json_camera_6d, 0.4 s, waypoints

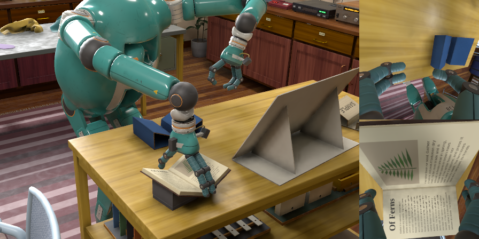R 12 160 1209, 1 92 39, 67 28 -69, 126, tips 0 -93 134, 12 92 135, -12 92 135. L 141 -113 1601, -36 92 16, -75 -19 -64, 49, tips 0 34 130, 12 -32 131, -12 -32 131. Base. Camera 687, 1 -91 -41
{"right": {"position": [0.012, 0.160, 1.209], "rotation": [0.744, -0.268, 0.612, 0.668, 0.280, -0.690], "gripper": 0.126, "thumb": [0.000, -0.093, 0.134], "index": [0.012, 0.092, 0.135], "middle": [-0.012, 0.092, 0.135]}, "left": {"position": [0.141, -0.113, 1.601], "rotation": [0.556, 0.349, -0.754, -0.748, -0.185, -0.637], "gripper": 0.049, "thumb": [0.000, 0.034, 0.130], "index": [0.012, -0.032, 0.131], "middle": [-0.012, -0.032, 0.131]}, "base": [0.000, 0.000, 0.000]}

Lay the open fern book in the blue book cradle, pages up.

{"right": {"position": [0.013, 0.168, 1.213], "rotation": [0.744, -0.268, 0.612, 0.668, 0.278, -0.691], "gripper": 0.126, "thumb": [0.000, -0.092, 0.134], "index": [0.012, 0.091, 0.136], "middle": [-0.012, 0.091, 0.136]}, "left": {"position": [0.141, -0.113, 1.601], "rotation": [0.556, 0.349, -0.754, -0.748, -0.186, -0.637], "gripper": 0.049, "thumb": [0.000, 0.034, 0.129], "index": [0.012, -0.033, 0.131], "middle": [-0.012, -0.033, 0.131]}, "base": [0.000, 0.000, 0.000]}
